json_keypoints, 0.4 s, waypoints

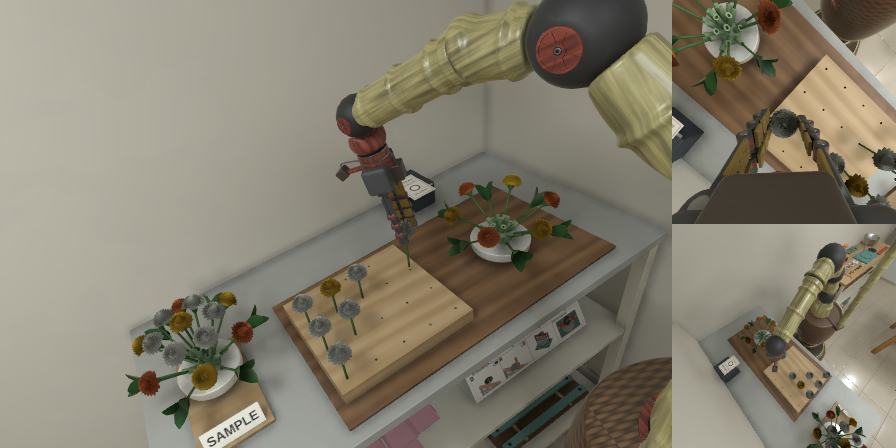R 561 263 173, -9 -18 -98, -89 46 0, 43. Base. Camera -161 455 761, 81 -5 -59, -21 -96 -20
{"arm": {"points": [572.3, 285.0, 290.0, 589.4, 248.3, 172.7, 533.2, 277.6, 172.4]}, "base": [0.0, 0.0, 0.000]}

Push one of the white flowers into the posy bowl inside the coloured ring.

{"arm": {"points": [572.4, 284.2, 313.3, 584.8, 249.4, 196.0, 537.1, 274.3, 195.9]}, "base": [0.1, -0.1, 0.000]}
